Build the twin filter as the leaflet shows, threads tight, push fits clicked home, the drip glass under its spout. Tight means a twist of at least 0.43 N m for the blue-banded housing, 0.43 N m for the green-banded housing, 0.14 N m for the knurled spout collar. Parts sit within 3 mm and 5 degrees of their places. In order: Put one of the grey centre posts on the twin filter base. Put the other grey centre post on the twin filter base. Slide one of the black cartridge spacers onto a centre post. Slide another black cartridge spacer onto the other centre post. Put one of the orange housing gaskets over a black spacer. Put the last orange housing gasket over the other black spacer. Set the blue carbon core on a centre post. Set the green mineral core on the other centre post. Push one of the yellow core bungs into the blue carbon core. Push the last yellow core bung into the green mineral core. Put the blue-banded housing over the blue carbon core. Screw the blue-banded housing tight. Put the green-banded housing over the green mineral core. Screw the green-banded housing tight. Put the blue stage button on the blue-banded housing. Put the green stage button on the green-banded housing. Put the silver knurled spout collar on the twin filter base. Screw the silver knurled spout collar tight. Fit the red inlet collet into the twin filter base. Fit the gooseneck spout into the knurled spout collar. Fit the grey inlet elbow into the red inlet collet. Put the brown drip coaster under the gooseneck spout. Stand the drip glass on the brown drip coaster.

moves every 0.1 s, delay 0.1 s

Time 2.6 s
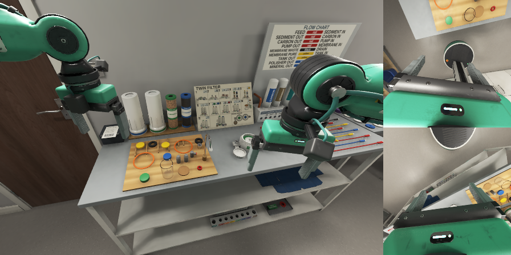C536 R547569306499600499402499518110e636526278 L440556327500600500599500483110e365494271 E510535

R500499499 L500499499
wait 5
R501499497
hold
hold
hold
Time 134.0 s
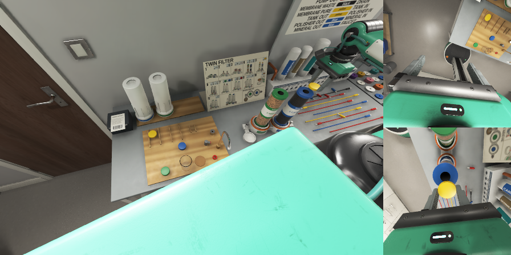C557 R634608380500600499476501597045e649552288 L392549281500600500590500544110e364487192 E475557

R487500495
R494502497
R498503498
R499504498
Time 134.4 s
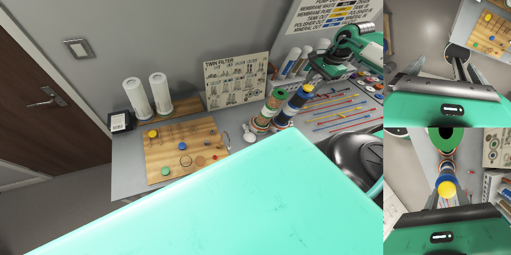C557 R628608379500600500476501597045e650551288 L392549281500600500590500544110e364487192 E475557

R499504499
R500504499
R500504499
R500508498
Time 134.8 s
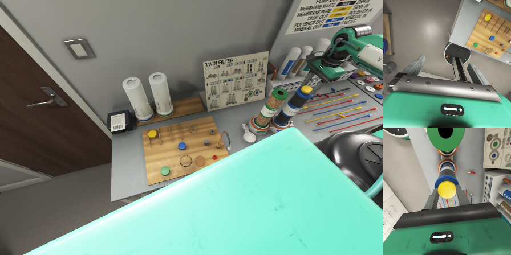C557 R628611379500600499476501597045e650551288 L392549281500600500590500544110e364487192 E475557

R500513498
R500515498
R501516499e499505501
R501516499e500504500
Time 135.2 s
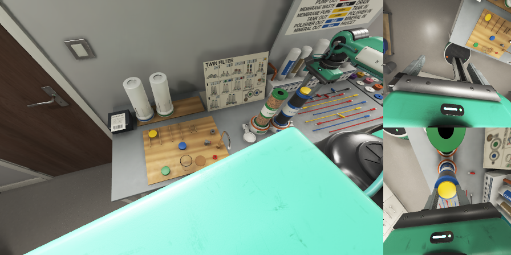C557 R628613380500600500477500597045e650551289 L392549281500600500590500544110e364487193 E475557

R502515499
R503510499
R503504499
R502502499
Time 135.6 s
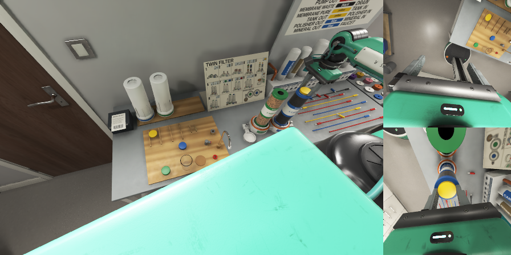C557 R628612380500600501476500597044e650552289 L392549281500600500590500544110e365487194 E475557

R501501498
hold
R500500497
hold
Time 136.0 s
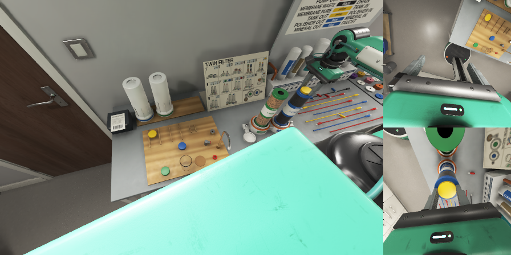C557 R628612379500600500476500597045e650552288 L392548281500600500590500544110e364487192 E475557

hold
R500500498499500500515
hold
R500500498
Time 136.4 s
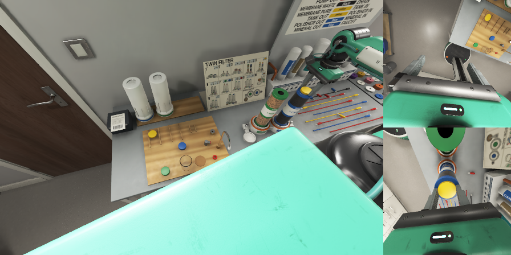C557 R628612379500600500476500597055e650552287 L392548281500600500590500544110e364487192 E475557

hold
R499498499
R499492498
R496486498
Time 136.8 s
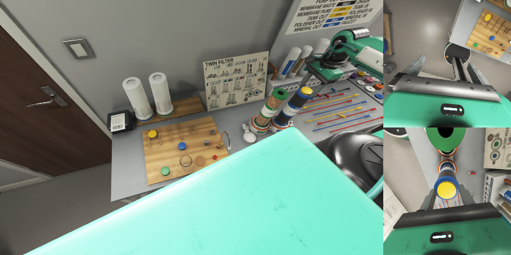C557 R628612379500600499476501597060e650552288 L392548281500600500590500544110e364487192 E475557

R482482497
R464483495
R448489493
R437496492e494501518
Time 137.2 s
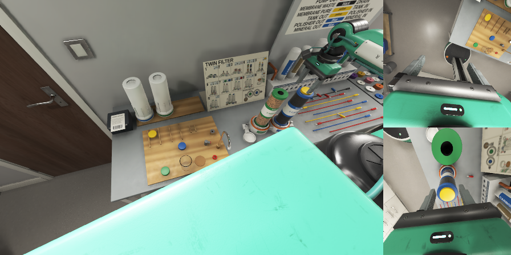C557 R618606378500600499477501597060e649551289 L392548281500600500590500544110e364487192 E475557

R433502492
R434507493501500500504
R435512492
R435514491
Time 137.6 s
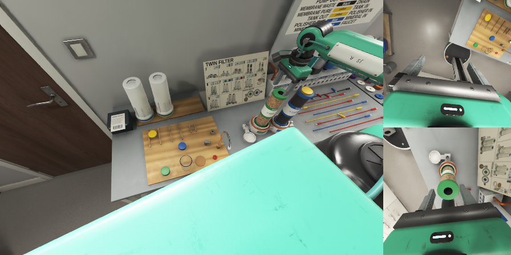C557 R591608375500600500476500597064e647551297 L392548281500600500590500544110e364487192 E475557

R435516491
R435519492
R437522493
R438523492e470501547
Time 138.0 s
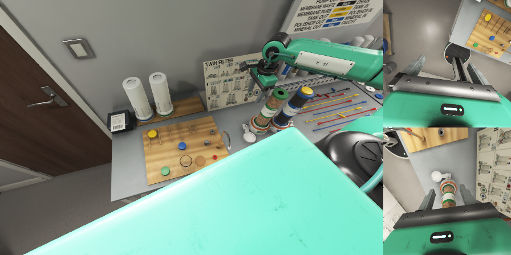C557 R567614372500600500477501597064e640550314 L392548281500600500590500544110e364487192 E475557

R438524491e465502547
R439524492e461505546
R439527492e457508545
R439526493
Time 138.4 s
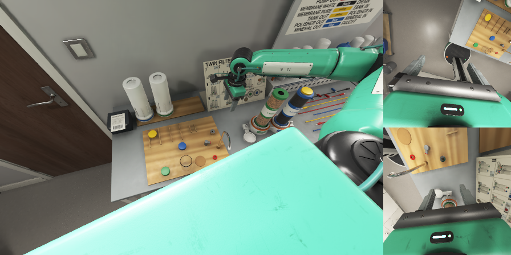C557 R538627368500600499477501597064e625552333 L393549280500600500590500544110e364487192 E475557

R439527493
R439527492
R440527492
R440526493e440515528
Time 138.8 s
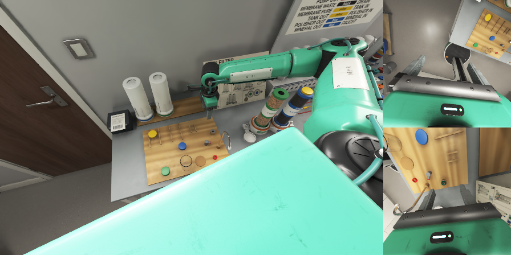C557 R512638365500600499477501597064e604557350 L393548280500600500590500544110e364487192 E475557

R440526493
R439526493
R439526493501500500500
R439524494
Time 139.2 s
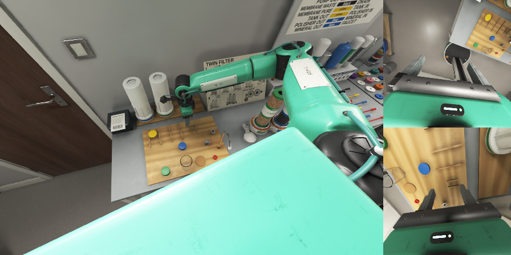C557 R486650362501600499477501597064e579564360 L393548280500600500590500544110e365487191 E475557

R439522494
R439521494
R440520495
R443518495
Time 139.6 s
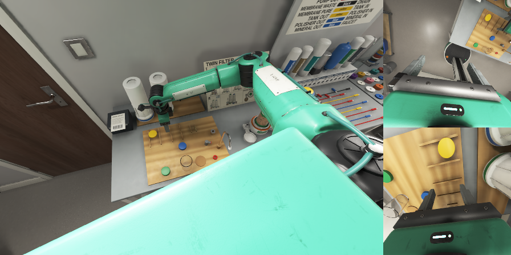C557 R463659360501600499477501597064e552573361 L393548280500600500590500544110e365487191 E475557

R454513496
R467509498
R481508500
R490508500
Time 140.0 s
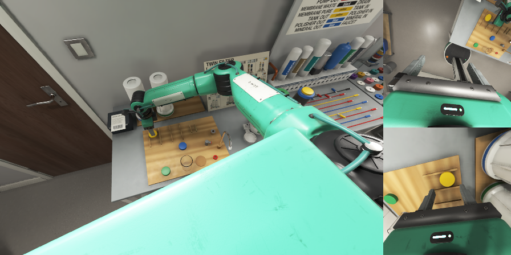C557 R442665358501600499477501597064e532579357 L393549280500600500590500544110e365487191 E475557

R497507500
R501505500
R502503500
hold
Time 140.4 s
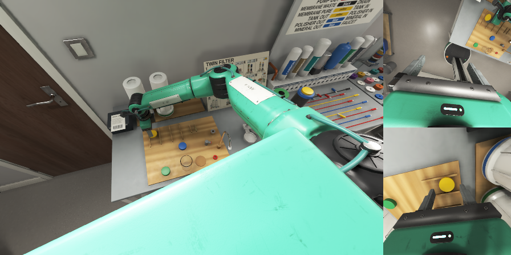C557 R440668358501600500477500597064e529581356 L393548280500600500590500544110e365487191 E475557

hold
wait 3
R503499500
hold
R503499500
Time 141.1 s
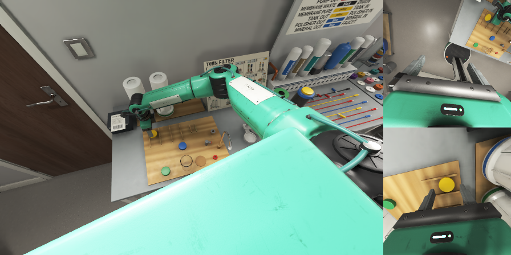C557 R440669358500600500477500597064e529581356 L393548280500600500590500544110e365487191 E475557

hold
hold
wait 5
R501500499
R501503499
